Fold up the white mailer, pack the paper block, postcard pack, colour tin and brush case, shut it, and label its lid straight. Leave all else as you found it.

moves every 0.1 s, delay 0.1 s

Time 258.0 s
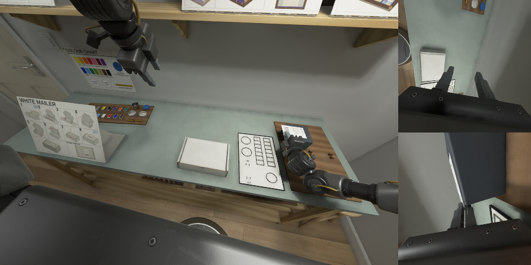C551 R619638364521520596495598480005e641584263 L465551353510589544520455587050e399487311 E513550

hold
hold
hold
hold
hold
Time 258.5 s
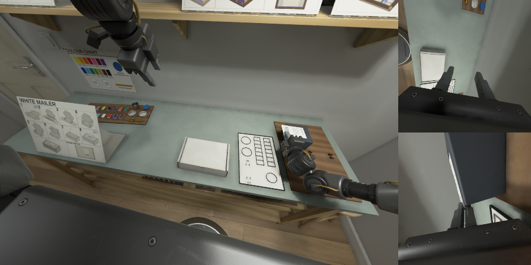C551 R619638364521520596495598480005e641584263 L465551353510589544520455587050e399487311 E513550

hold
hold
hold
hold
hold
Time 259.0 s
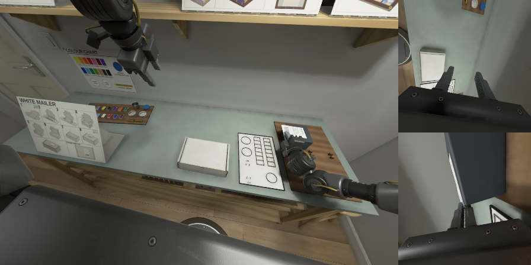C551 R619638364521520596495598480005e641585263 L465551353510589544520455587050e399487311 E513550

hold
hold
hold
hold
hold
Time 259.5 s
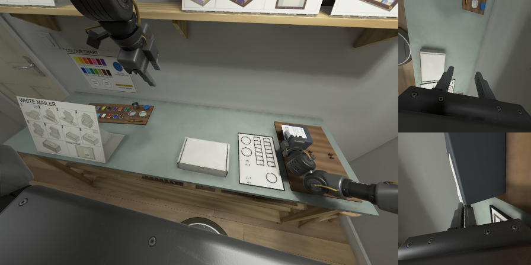C551 R619638364521520596495598480005e641585263 L465551353510589544520455587050e399487311 E513550

hold
hold
hold
hold
hold
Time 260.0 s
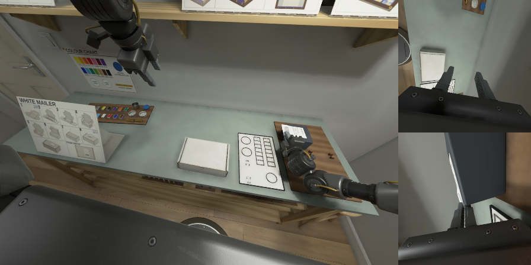C551 R619638364521520596495598480005e641585263 L465551353510589544520455587050e399487311 E513550

hold
hold
hold
hold
hold
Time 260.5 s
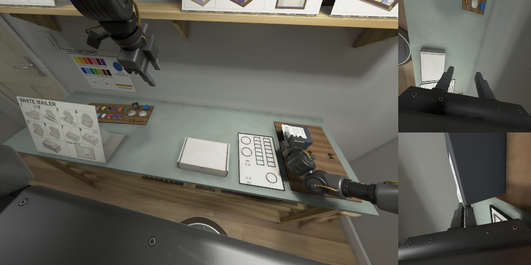C551 R619638364521520596496598480005e641585263 L465551353510589544520455587050e399487311 E513550

hold
hold
hold
hold
hold
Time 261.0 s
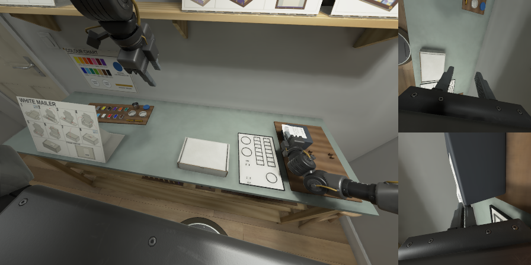C551 R619638364521520596495598480005e641585263 L465551353510589544520455587050e399487311 E513550

hold
hold
hold
hold
hold
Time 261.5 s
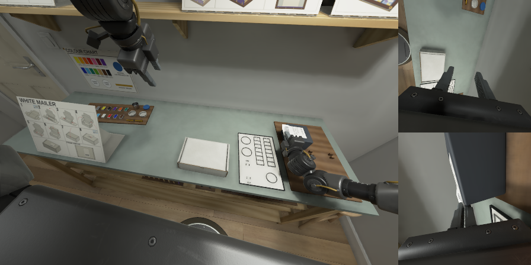C551 R619638364521520596495598480005e641585263 L465551353510589544520455587050e399487311 E513550

hold
hold
hold
hold
hold
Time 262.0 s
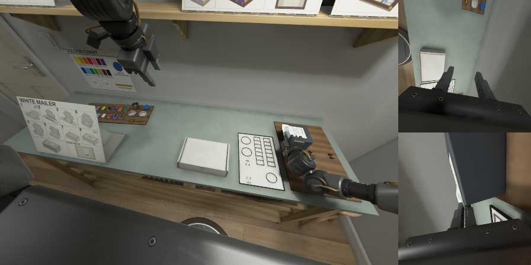C551 R619638364521520596495598480005e641585263 L465551353510589544520455587050e399487311 E513550

hold
hold
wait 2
R499494499
R499488499
R499483499
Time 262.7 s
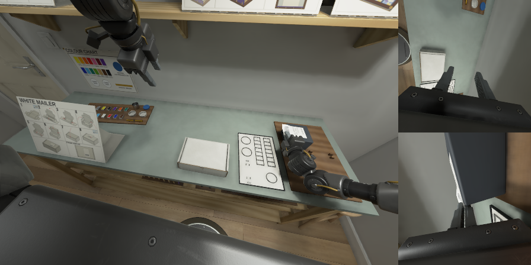C551 R619637364521521596496598480004e641584262 L465551353510589544520455587050e399487311 E513550

R498480498
R497473497
R498469497
R499470499e510479494
R501473500e509480495
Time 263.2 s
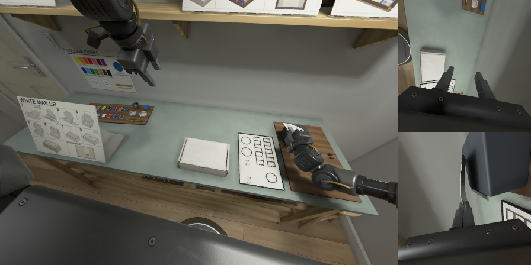C550 R619626364521522595495598478000e645578261 L465551354510589544520455587050e399487311 E513550

R500481500
hold
hold
hold
hold
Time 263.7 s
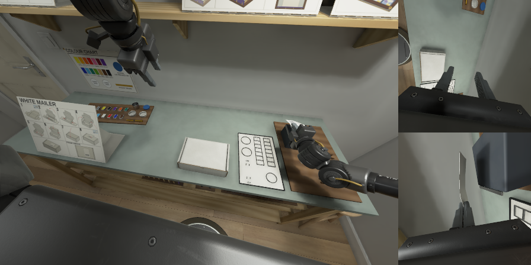C551 R619620364521523595495597478000e647573259 L465551353510589544520455587050e399487311 E513550

R474498493499489500500 L514510498498513504486e508498503
R448495484499478499500 L527520495496525508500e517500511
R434492478498471499500 L534527493495532510500e523505518
R434493476498471499500 L533530492495532509500e524509521
R432493476498470499500 L531534493495532509500e525512522
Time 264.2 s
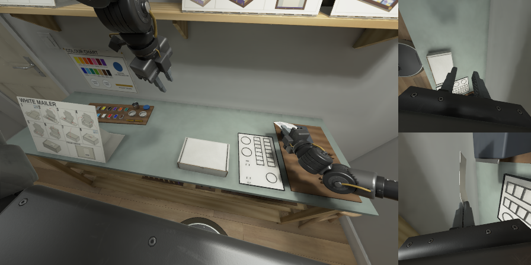C551 R599618358494524597503597476000e649571257 L475559352513592536551463577036e405487315 E513550

R431494475498470499500 L528538494495532509500e528514523
R431495475498470499500 L526543494495532509500e530518524
R431497473498470499500 L524547494495532510500e532521524
R433499473498470499500 L522551495495531510500e533524524
R434501473498470499500 L519553495495531509500e533526523
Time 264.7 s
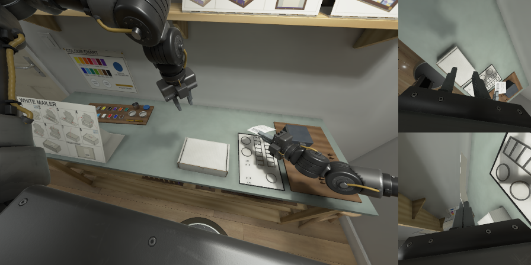C551 R566615345449528582517596478000e649566259 L488580348512597520590481540036e419495326 E513550

R434503472498470499500 L515556496495530509500e533529522
R433504472498470499500 L513558496496530508500e534532520
R434505471497470498500 L511561496496530509500e536535518
R436506471497470498500 L510557497496527508500e535534515
R436506470498470498500 L506538498497518505500
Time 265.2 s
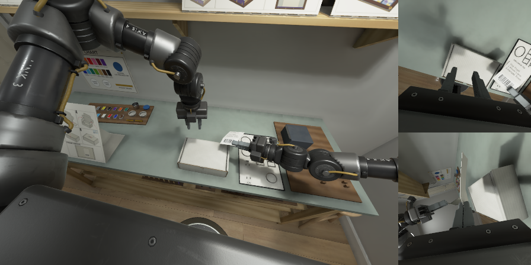C551 R533617332417532547529595486000e641563273 L496609346503600507600497491036e437509336 E513550

R441505472498472499500 L503515499
R461503481499482499500
hold
hold
hold
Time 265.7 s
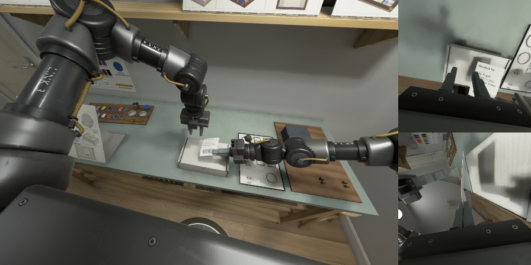C551 R514619323408534518533594494000e629562288 L497616346501600505598500480036e443516339 E513550

L501500500
hold
R498500500
R498500499 L498500500
R499500499
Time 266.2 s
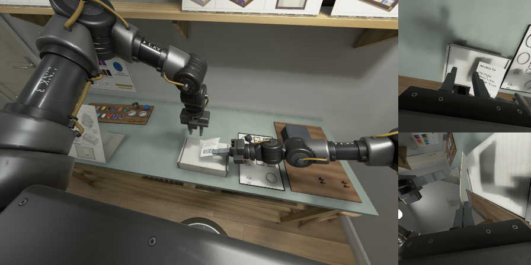C551 R514619323408534518533594494000e629562288 L497616346501600505598500480036e443516339 E513550

L499500500
hold
hold
hold
R498514500500500501500 L510508499
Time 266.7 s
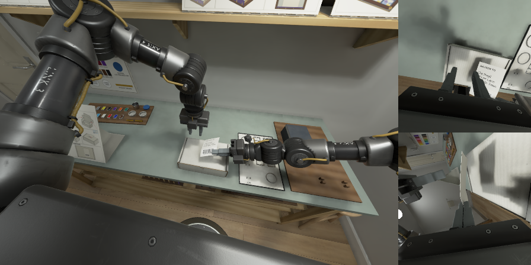C551 R514619323408534518533594494000e628563289 L496616346501600505598500480036e442516339 E513550

R496527500e491521503 L520517499
R497535499e489525503 L526524500500500501500
R499533500e491522501 L526524501
R500529500e492518501 L525523500
R500524500500500499500e493514501 L523521499
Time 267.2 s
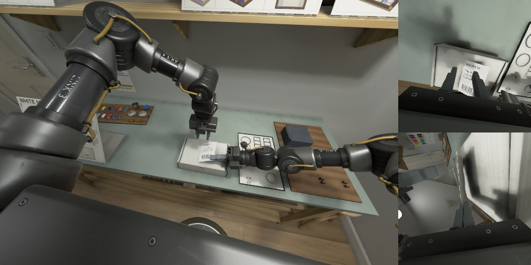C551 R512632323407533518532594494000e624571289 L506625346500600505598501480036e452522339 E513550

R499515499 L515514499
hold
hold
R500499500
hold
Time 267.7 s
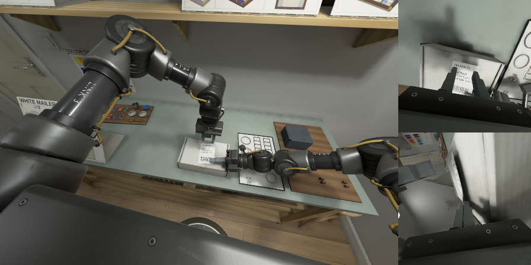C551 R512638323408534518533594494000e623575290 L511630346500600505598501480036e459527340 E513550

hold
hold
R501499500 L501499500
L501499500
hold
R500500499
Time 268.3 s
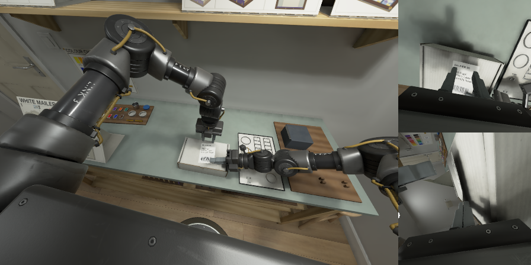C551 R513637323408534518533594494000e623575289 L511629346501600505598500480036e459527340 E513550

hold
hold
R500500500 L500510500
L500519500
L500525500
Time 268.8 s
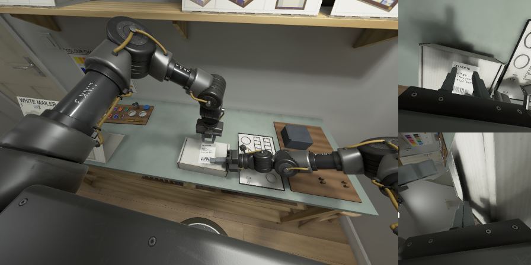C551 R513637323408534518533594494000e623575290 L512632346501600505598501480036e459528340 E513550

L500523500
L500518500
L500512500
L500508499
L500507499
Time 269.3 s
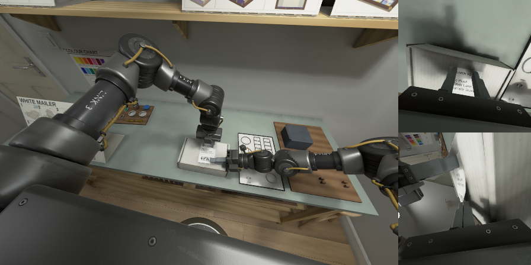C551 R513637323408534518533594494000e623575289 L512640346501600505598500480036e461535341 E513550

L500508499
R500500500499500500500
hold
hold
R500500500500500500512
hold
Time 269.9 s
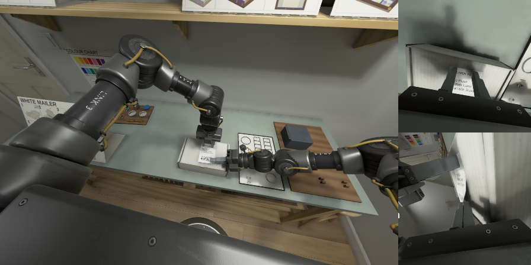C550 R513637323408534518533594493000e623575290 L512640346501600505598500480036e461536341 E513550

hold
hold
hold
hold
R501501500
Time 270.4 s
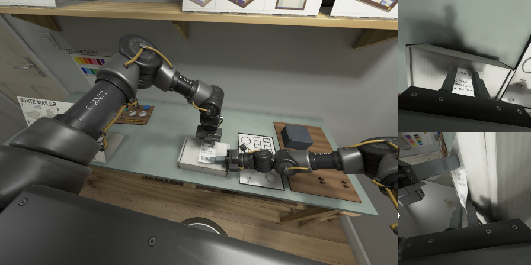C550 R513637323408534518533594493012e623575290 L512640346501600505598500480036e461536341 E513550

hold
R503501500
R510500498e509501492
R519500497e517502484
R525500496e519500482
R525499497
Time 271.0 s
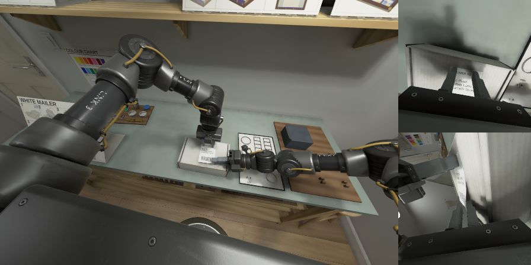C550 R516637322408534518533594493012e627575287 L512640346501600505598500480036e461536341 E513550

R524498497
R523497497 L499506499
R526491496500500499500 L499501497
R528484496500500498528 L498495492
R528478496499500497500 L497495483
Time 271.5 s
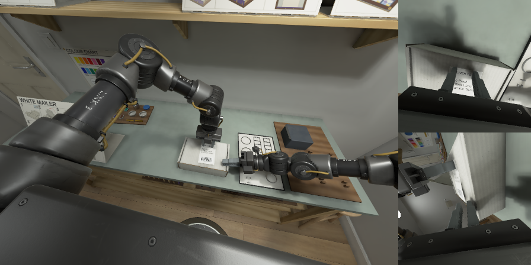C551 R528635319408534518534594493012e635572279 L512640346501600505598500480036e461536341 E513550

R525476494499500497500 L495497477e500494499
R522473495499499496500e518476481 L496503482
R518471496499499495500e516475482 L498506492
R515468498499500494500 L500508499
R513467498499500493500 L500509500
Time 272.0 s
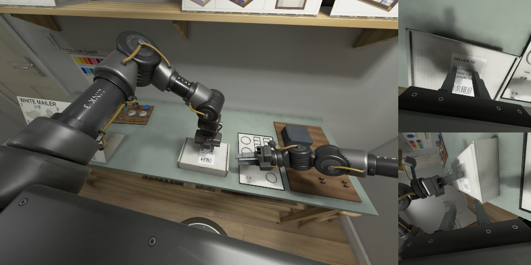C550 R541623317410540518540591492040e644560270 L510640339501600506598500480036e461534341 E513550

R511467498499499493500
R511469499498499494500 L499506500
R507481500 L499500498
R504492501 L498494493
R500499500500500500500 L497494484
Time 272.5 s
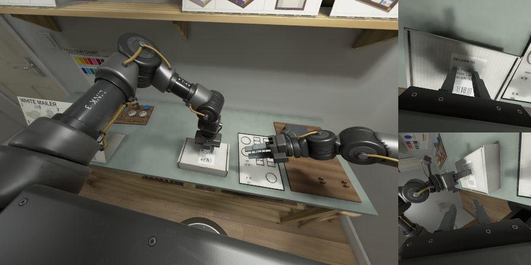C551 R546608316415550517549587490040e648547264 L510641338501600505598500480036e461535341 E513550

L495497477
R499500499 L496503482
L498507492
L500509499
L500509500
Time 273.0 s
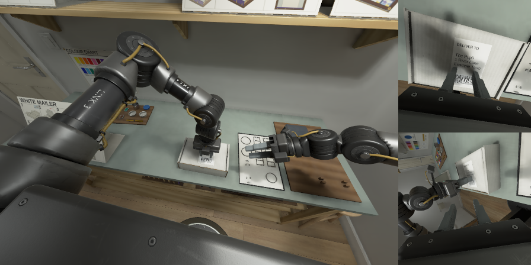C550 R546608316415550517549587490040e648546264 L509640331501600506598500480036e461535341 E513550

L500507500
L500506500
L499500498
L499493494
L497493484
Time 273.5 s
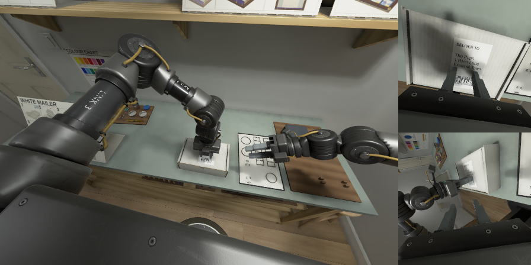C551 R546608316415550517549587490040e648547264 L509641331501600505598500480036e461535341 E513550

L495497477
L496504481
L498507492
L500509499
L500509501
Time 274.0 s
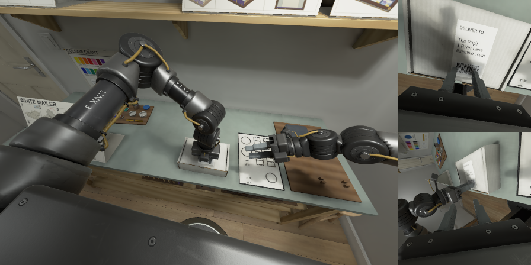C550 R546608316415550517549587490040e648546264 L507641324501600505598500480036e462535341 E513550

L500507500
hold
hold
hold
hold
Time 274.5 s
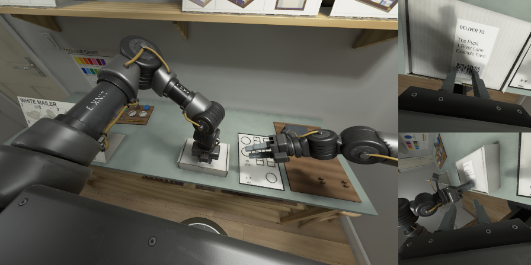C550 R546608316415550517549587490040e648547264 L507641324501600505598500480036e462536341 E513550

R500500501
R500500502
hold
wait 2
L500494500e502491498
L499481501500500500525
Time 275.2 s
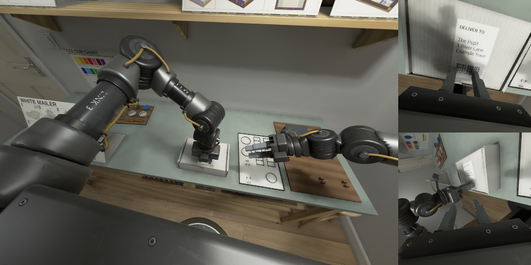C550 R546608316415550517549587490040e648546265 L507641324501600505598500480036e462536341 E513550

L495468506
L488463509
L480461515
L474461519
L472461522
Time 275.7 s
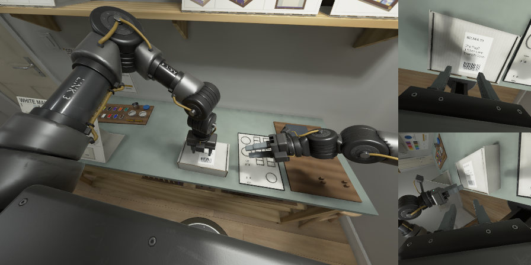C551 R546608316415549517549587490040e648546264 L502625328501600506598500480061e454524340 E513550

L473461522e462468492
L473461522e464469489
L474463520
L482476513
L492490506
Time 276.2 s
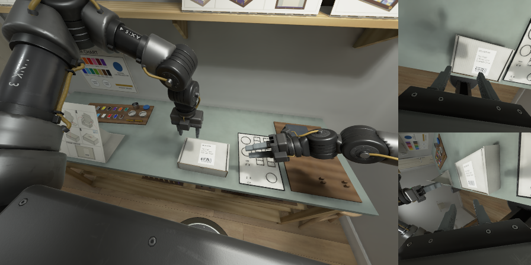C551 R546608316415550517549587490040e648546264 L489606338501600505598500480061e435509336 E513550

hold
hold
hold
L500500499
hold
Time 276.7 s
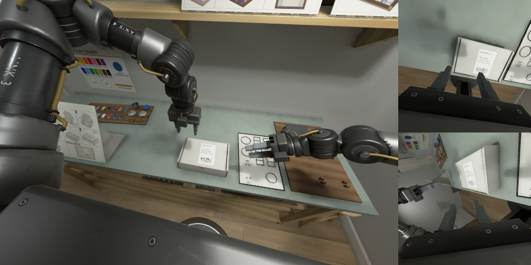C551 R546608316415549517549587490040e648546264 L488605339501600505598500480061e432507335 E513550

hold
hold
L500500499
hold
hold
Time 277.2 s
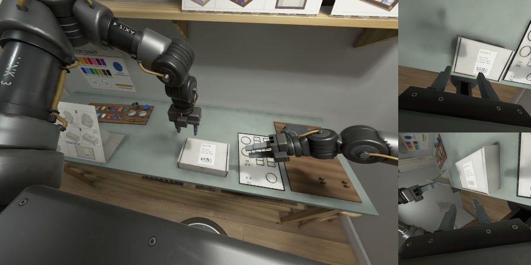C551 R546608316415550517549587490040e648546264 L488605339501600505598500480061e432507335 E513550

hold
hold
hold
hold
hold
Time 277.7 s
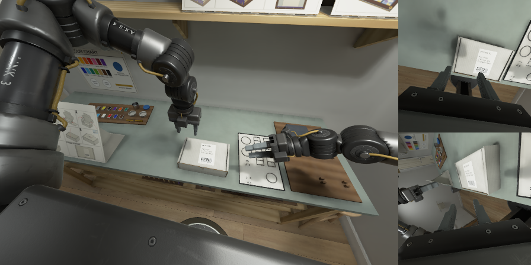C551 R546608316415550517549587490040e648546264 L488605339501600505598500480061e432507335 E513550

hold
hold
hold
hold
hold
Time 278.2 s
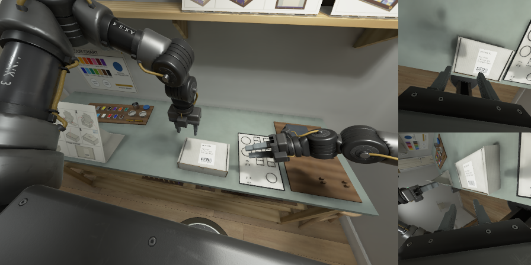C551 R546608316415550517549587490040e648546264 L488605339501600505598500480061e432507335 E513550

done
